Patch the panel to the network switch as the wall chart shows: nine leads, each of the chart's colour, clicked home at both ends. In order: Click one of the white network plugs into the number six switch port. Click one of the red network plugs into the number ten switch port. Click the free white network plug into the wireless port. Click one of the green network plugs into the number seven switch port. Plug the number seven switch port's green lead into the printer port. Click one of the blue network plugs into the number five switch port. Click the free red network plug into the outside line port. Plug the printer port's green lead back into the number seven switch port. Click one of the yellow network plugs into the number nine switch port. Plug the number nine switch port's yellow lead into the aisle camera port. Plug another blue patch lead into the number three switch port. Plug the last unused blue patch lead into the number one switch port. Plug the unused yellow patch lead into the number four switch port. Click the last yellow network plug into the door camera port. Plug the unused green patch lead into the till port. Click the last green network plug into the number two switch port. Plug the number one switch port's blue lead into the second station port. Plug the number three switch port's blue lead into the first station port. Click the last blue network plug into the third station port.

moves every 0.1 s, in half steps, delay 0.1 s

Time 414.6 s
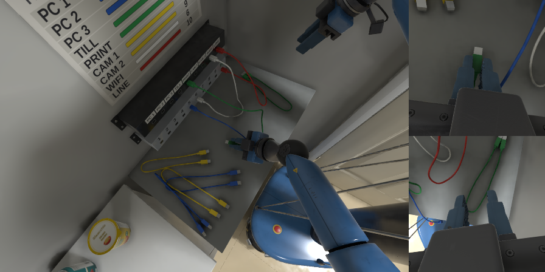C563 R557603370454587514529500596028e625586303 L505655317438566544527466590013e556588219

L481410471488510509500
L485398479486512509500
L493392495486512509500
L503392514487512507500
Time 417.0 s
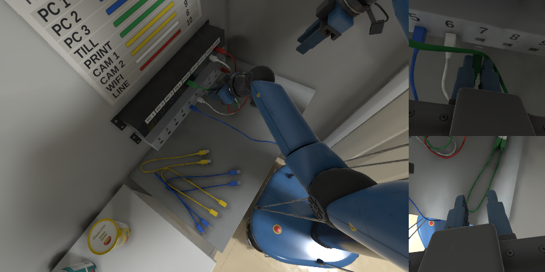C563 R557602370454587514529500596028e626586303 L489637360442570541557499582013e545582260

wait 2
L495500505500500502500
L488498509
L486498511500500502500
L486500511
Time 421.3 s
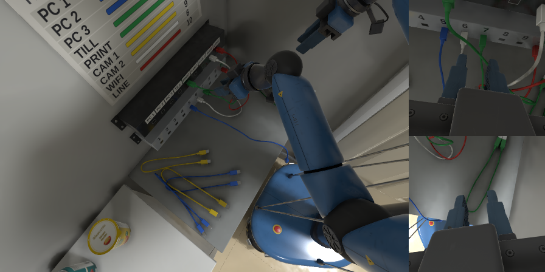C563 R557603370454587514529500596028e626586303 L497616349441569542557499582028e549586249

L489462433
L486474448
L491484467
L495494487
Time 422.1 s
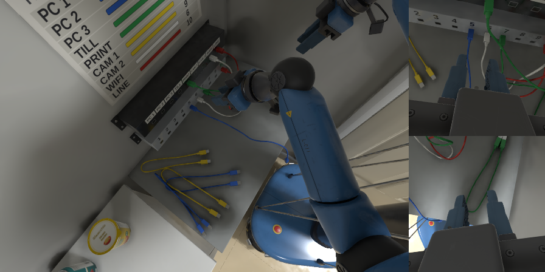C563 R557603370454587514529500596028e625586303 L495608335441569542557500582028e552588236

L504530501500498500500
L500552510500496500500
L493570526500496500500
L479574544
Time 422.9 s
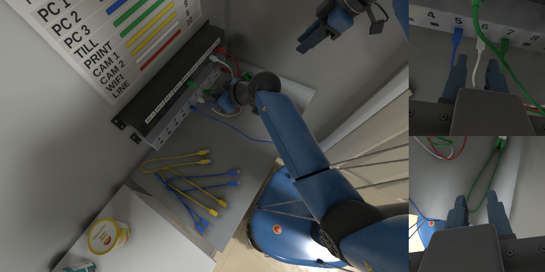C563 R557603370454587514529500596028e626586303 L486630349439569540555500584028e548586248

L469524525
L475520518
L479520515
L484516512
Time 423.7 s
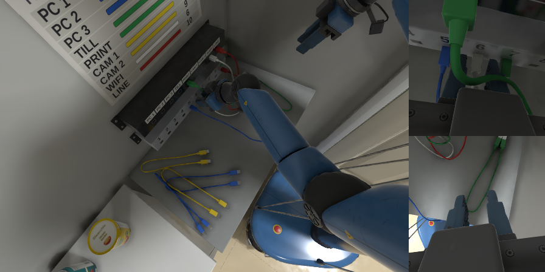C563 R557602370454587514529500596028e626586303 L478638355439569540555500584028e542582259

L498502500500500498472
L497502503
hold
hold
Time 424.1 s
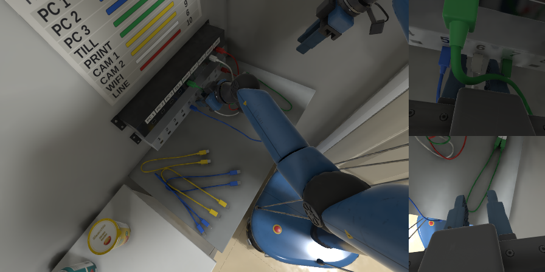C563 R557602370454587514529500596028e626586303 L478638355439569540555500584028e542582259

hold
hold
hold
hold
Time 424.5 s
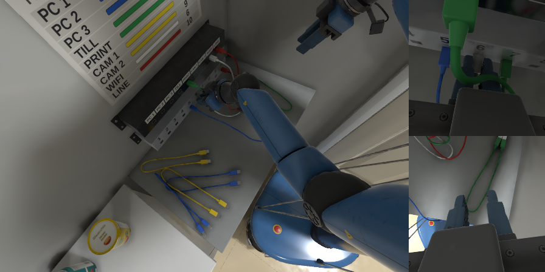C563 R557602370454587514529500596028e626586303 L478638355439569540555500584013e542582259

L495500503500504498500
L489500505500508500500
L485500507
L484500510
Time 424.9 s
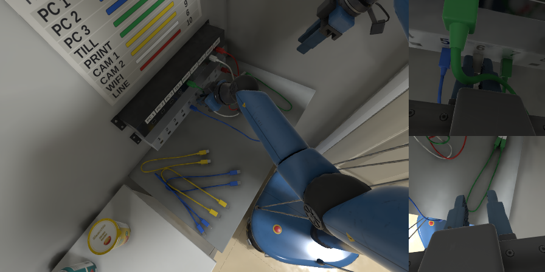C563 R558602370453587514529500596028e626586303 L478638355441569542558500582013e542583259

hold
hold
L493500506
L498500500
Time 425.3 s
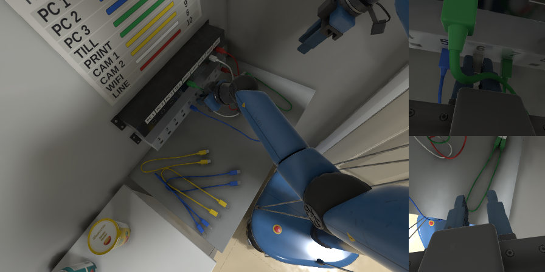C563 R558602370453587514529500596028e626586303 L478638355440569542557500582013e542583259

L500500500
L502500498
hold
L502500498498500498500
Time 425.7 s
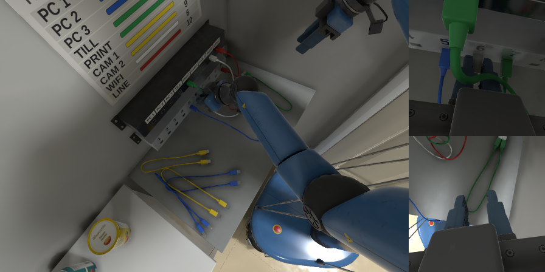C563 R557603370454587514529500596028e625586303 L478638355440568542558500582013e542583258

hold
hold
L502500498500500498515
hold
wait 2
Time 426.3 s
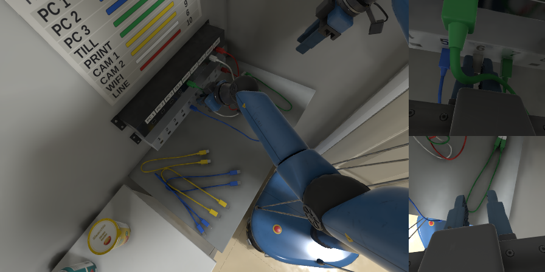C563 R557603370454587514529500596028e625586303 L478638355440568542558500582013e542583258

hold
hold
L500498500
L509488494
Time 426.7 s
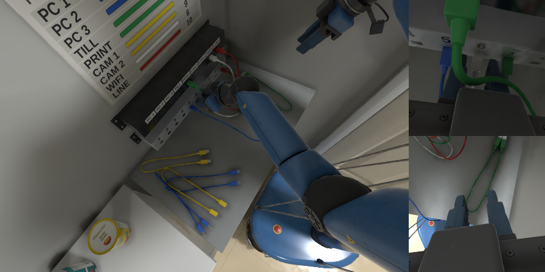C563 R557602370454587514529500596028e626586303 L478638355440569542557500582028e542583258

L520476487
L534462476
L546448467
L558432459
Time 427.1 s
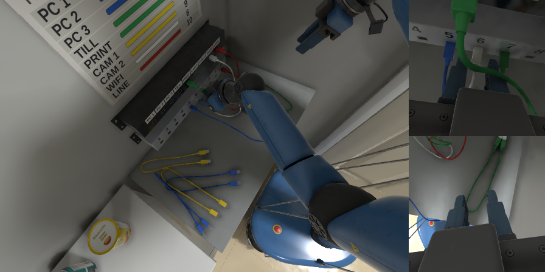C563 R557603370454588514529500596028e625586303 L482633352441569542558500582028e545585253

L567422452
L569420452
L564424455
L550440465
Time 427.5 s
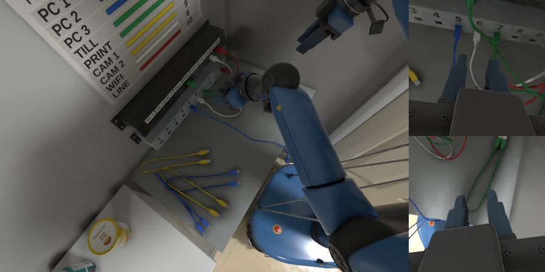C563 R557602370454587514529500596028e626586303 L498615341441569542558500582028e551588239

L535458474
L517478486
L505494497
L500500500
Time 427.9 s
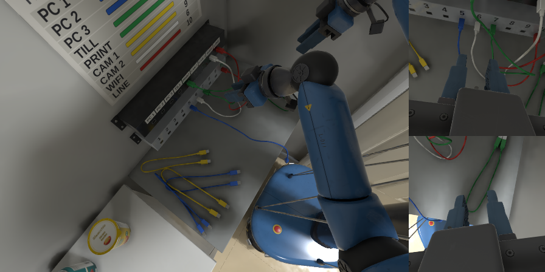C563 R557602370454587514529500596028e626586303 L505607336441569542558500582028e552588236

hold
L500498500
R500504500
R500514500e498516502 L500498500e499514506
R500524500e498528502 Le498528509
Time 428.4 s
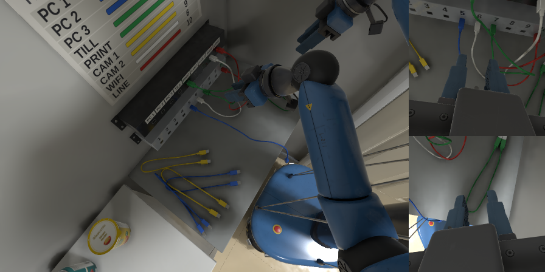C563 R557604370454587514529500596028e626587303 L505607336441569542558500582028e552589237

R500530500e498534502 Le498532511
R500530500e498532502 Le499530513
R500528500e500530502 Le499528513
R500522500e498524502 L500500500e498522509
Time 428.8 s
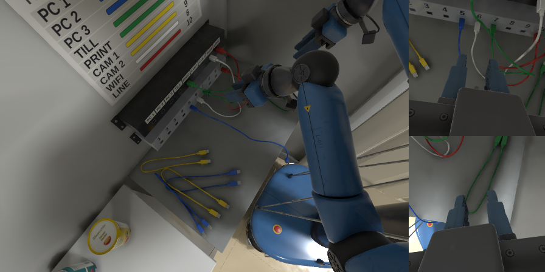C563 R557610370454588514529500596028e625593303 L504607336441569542558500582028e552594238

R500514500e500514500 Le499514506
hold
hold
L492508493489508498500
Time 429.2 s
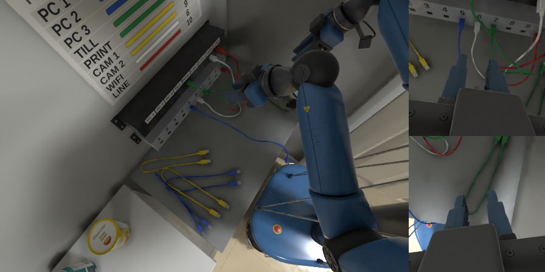C563 R557612370454587514529500596028e625596303 L504607336441569541558500582028e552598240

L485516487477516499500
L480524482465524498500
L472530475456532495500
L467534472453540492500
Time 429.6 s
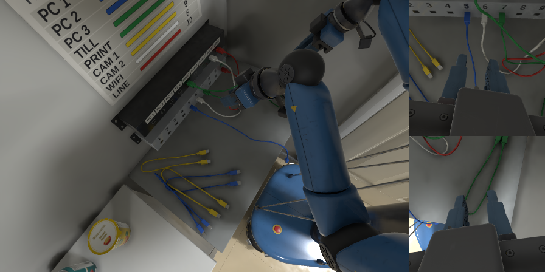C563 R557613370454587514529500596028e625596303 L500612332449580533571518568028e550597243

L467536470454544488500
L468538468457548483500
L466538468463550481500
L467538470469554478500
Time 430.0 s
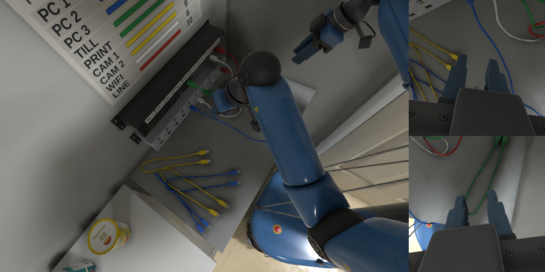C563 R557613370454587514529500596028e625596303 L494619327467592521590524536028e546596247

L467536470474556475500
L467536470480558474500
L469538470488558472500
L469538472496558472500
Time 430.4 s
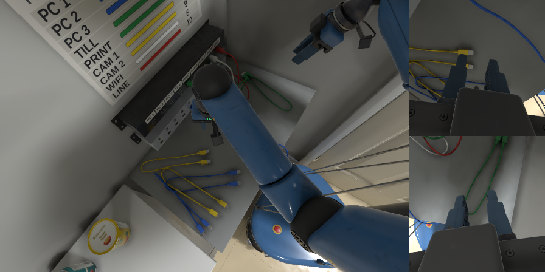C563 R557613370454587514529500596028e625596303 L486628320493599513599508491028e538594251

L468538474504558472500
L468538474512558471500
L470538476518558471500
L471538478525556476500
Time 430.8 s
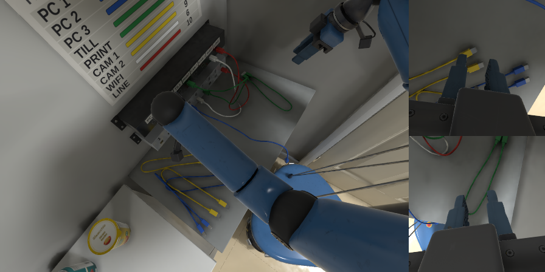C563 R557613370454587514529500596028e625596303 L480636314521596515585489449028e528591253

L471540480532552479500
L474540483539546481500
L479540486540540485500
L488538492533528491500
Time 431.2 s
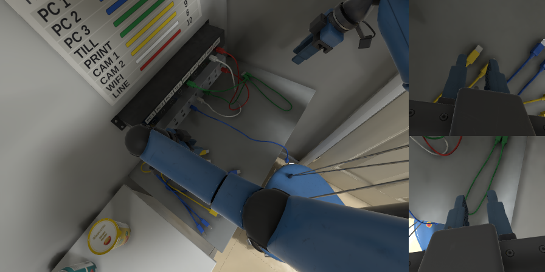C563 R557613370454587514529500596028e625596303 L474646310545585527558495419028e517587253

L498534498521518495500
L502520500510508500500
hold
L502500500500500500500
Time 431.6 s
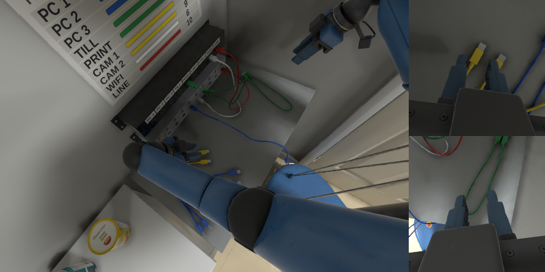C563 R557613370454587514529500596028e625596303 L473651310551580533549505413028e511584253

hold
hold
L505512505498500498506
L508524508497500495500
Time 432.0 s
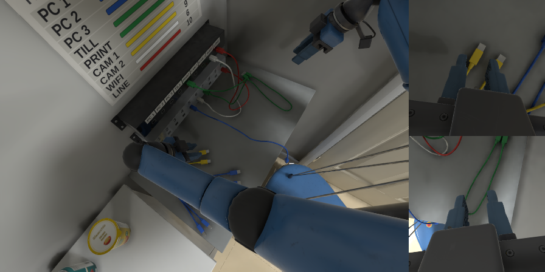C563 R557613370454587514529500596028e625596303 L473652310551580533549505413028e510584253

L510534510497500495500
L510538510497500495500
L510534508497500497500
L505524505
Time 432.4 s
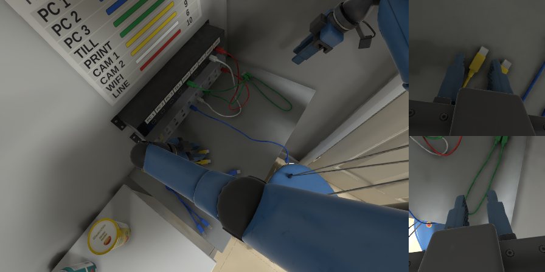C563 R557613370454587514529500596028e625596303 L476660312555578530548500413034e505579258

L502512502
hold
hold
L500502500500500500466
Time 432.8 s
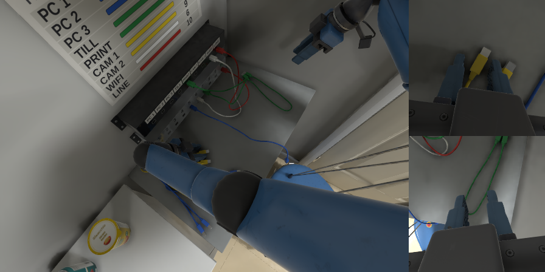C563 R557613370454587514529500596028e625596303 L476662312555578530549500413034e504578259

L500500500
hold
hold
L500500500
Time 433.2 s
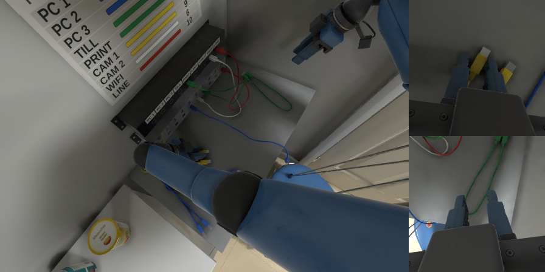C563 R557613370454587514529500596028e625596303 L476662312555578530548500413016e504578259

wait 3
L500500500500500500510
L500500500500500500507
hold
hold
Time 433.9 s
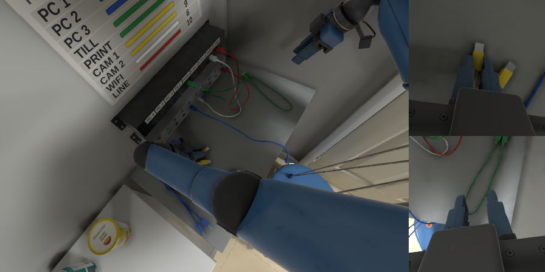C563 R557613370454587514529500596028e625596303 L476662312555578530548500413023e504578259

hold
hold
L504500501
L509500504
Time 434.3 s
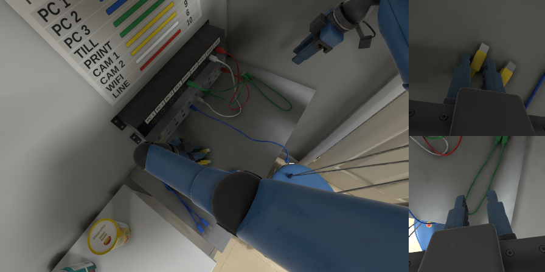C563 R557613370454587514529500596028e625596303 L476662312555578530549500413020e504578259

L510500506500500500480
L507500503
hold
hold
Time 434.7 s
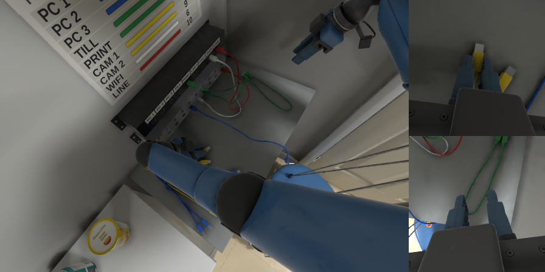C563 R557613370454587514529500596028e625596303 L477662313555578530548500413013e506579259

hold
hold
L502494500498500500500
L507486496496498501500
L513478495491494504500
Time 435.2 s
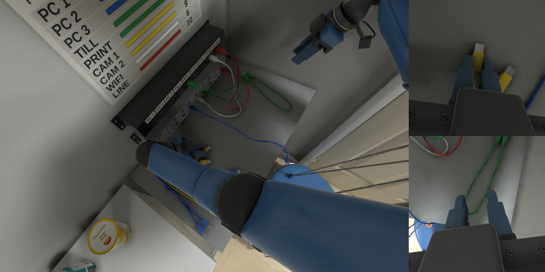C563 R557613370454587514529500596028e625596303 L477661313555578530549500413013e506579258

L521472491483490506500
L526464490471480508500
L532458489464470514500
L535458492461462519500
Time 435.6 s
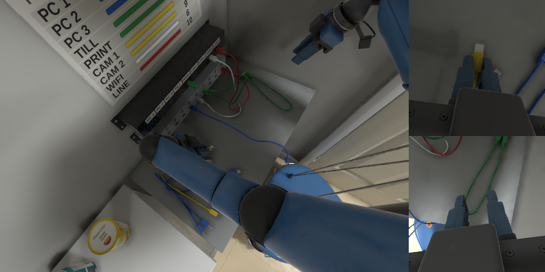C563 R557613370454587514529500596028e625596303 L481655311548584524557491418013e517587254

L538460496462456523500
L541462501467450526500
L544462507472446529500
L547462510480444529500
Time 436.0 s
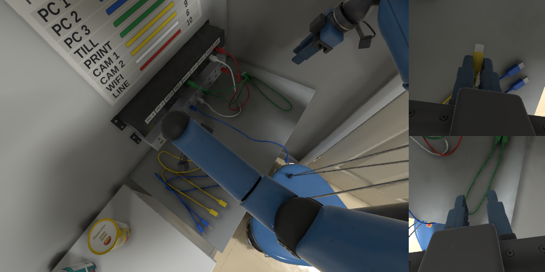C563 R557613370454587514529500596028e625596303 L489646311527596511582484445013e532593249

L548464514488444529500
L551464517496442529500
L552462521503442530500
L553460525512442528500
